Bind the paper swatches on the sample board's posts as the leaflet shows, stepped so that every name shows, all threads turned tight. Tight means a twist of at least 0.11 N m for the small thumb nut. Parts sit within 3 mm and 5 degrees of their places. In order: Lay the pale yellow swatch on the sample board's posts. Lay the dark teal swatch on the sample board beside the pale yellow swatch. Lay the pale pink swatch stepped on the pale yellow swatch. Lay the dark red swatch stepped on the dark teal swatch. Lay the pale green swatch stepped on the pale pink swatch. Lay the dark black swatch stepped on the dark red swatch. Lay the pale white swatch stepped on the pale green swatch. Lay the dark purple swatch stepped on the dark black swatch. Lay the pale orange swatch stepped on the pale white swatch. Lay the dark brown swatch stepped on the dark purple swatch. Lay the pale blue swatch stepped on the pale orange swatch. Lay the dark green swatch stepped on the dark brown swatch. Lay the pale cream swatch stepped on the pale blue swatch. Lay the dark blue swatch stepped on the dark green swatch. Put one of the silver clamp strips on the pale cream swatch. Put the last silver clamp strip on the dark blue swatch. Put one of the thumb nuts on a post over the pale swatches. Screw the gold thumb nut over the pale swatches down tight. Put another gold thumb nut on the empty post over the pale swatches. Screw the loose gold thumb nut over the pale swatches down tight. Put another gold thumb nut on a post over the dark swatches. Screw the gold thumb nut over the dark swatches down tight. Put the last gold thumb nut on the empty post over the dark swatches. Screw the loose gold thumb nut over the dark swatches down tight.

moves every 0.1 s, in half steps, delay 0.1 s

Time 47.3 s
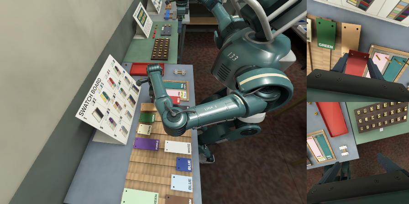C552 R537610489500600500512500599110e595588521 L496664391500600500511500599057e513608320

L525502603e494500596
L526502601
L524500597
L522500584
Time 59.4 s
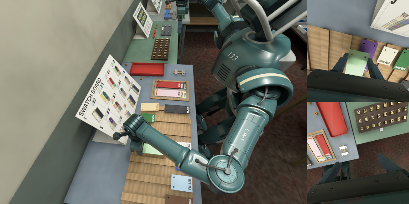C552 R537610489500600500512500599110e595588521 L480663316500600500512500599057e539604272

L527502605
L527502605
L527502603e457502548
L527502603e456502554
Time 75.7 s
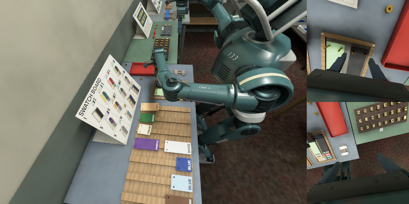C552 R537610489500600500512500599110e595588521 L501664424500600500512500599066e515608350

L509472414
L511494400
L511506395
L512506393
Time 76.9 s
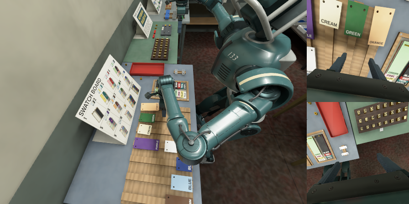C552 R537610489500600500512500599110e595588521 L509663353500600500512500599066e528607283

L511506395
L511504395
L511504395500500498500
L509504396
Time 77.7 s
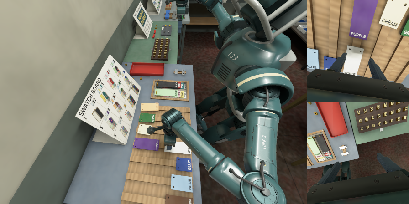C552 R537610489500600500512500599110e595588521 L512666315500600500512500599066e561603259

L501520496
hold
L500500500
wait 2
L498512500
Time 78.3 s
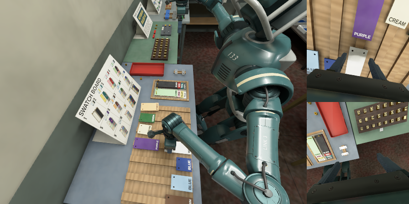C552 R537610489500600500512500599110e595588521 L512669315500600500512500599066e561603258

L498522500
L498526498
L496522497
L498512500
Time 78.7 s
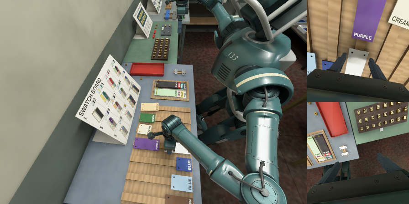C552 R537610489500600500512500599110e595588521 L512673314500600500512500599066e560604259

hold
hold
L500500500500500500480
hold
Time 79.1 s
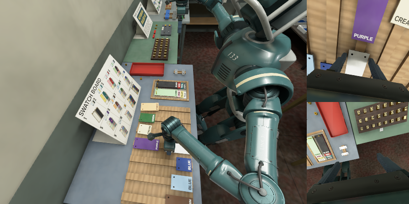C552 R537610489500600500512500599110e595588521 L512674314500600500512500599063e560605259

hold
hold
L500498500
L500484500
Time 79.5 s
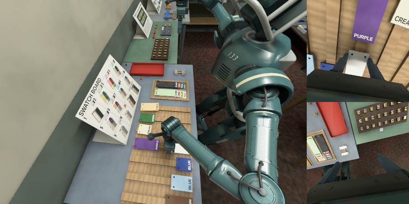C552 R537610489500600500512500599110e595588521 L512674314500600500512500599057e560605259

L500466502
L498448512
L496440528e479484507
L493460560
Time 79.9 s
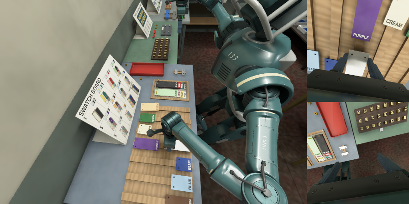C552 R537610489500600500512500599110e595588521 L511663319500600500511500599057e559602259

L491484586
L492500598
L491504600
L491504600
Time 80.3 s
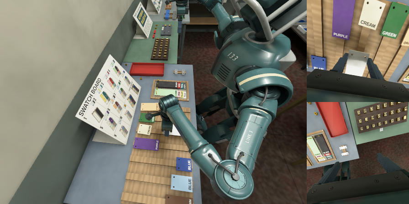C552 R537610489500600500512500599110e595588521 L510662338501600500512500599057e541605270

L490502598
L489502600e430506577
L491504600500500502500
L491504600
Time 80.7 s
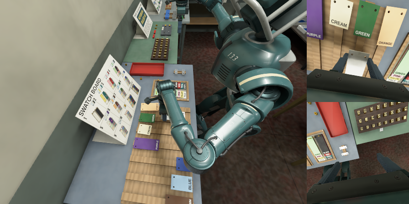C552 R537610489500600500512500599110e595588521 L507663360500600500511500599057e525607287

L492502598
L492502598
L491504600
L489504600
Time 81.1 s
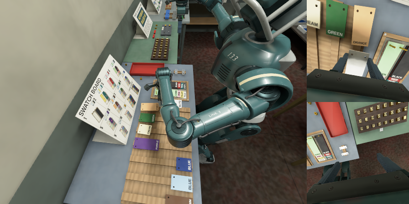C552 R537610489500600500512500599110e595588521 L505664385500600499511501599057e516609308

L490502596
L491502588
L493502576
L494502558
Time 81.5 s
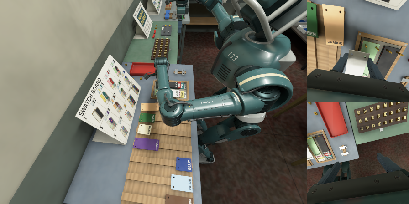C552 R537610489500600500512500599110e595588521 L504664403500600499511500599057e513609327

L496502538
L497500520
hold
hold
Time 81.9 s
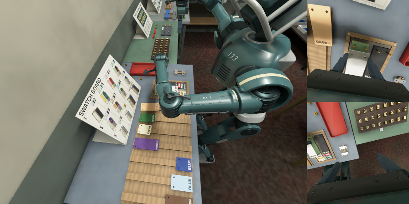C552 R537610489500600500512500599110e595588521 L503665407500600500511500599057e512609332

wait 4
L498502500
L494502499
L492502501
L492502503
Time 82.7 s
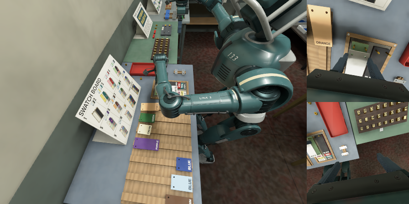C552 R537610489500600500512500599110e595588521 L502665407500600500511500599057e512610332

L492502503
L490504501
L490504501
L490502501
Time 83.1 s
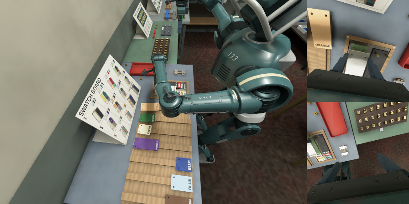C552 R537610489500600500512500599110e595588521 L500665407500600500511500599057e513610333

L492504501
L496508499
L498510500
L500510500
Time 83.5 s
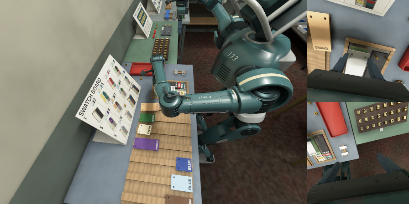C552 R537610489500600500512500599110e595588521 L499667407500600500512500599057e513610333

L500510500
L500508500
L498506500
hold
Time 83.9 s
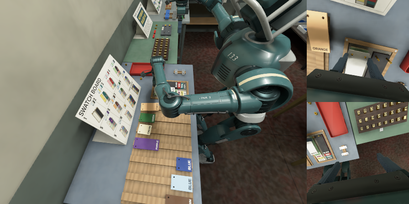C552 R537610489500600500512500599110e595588521 L499669407500600500512500599057e513611333

hold
L502500500
L504500499
L501500496
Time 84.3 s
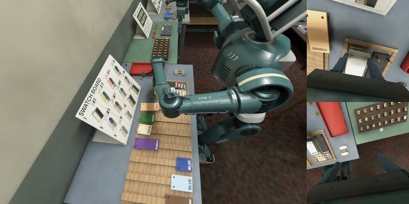C552 R537610489500600500512500599110e595588521 L499669407500600500512500599057e513611333

L498500500
L499500504
L501502506
L500502502
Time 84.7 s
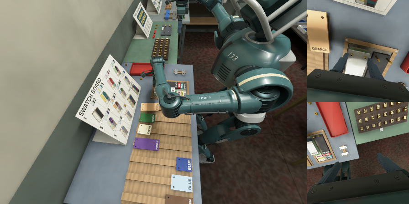C552 R537610489500600500512500599110e595588521 L499669407500600500511500599057e513611334

L500504498
L500508498
L500510500
L498510500
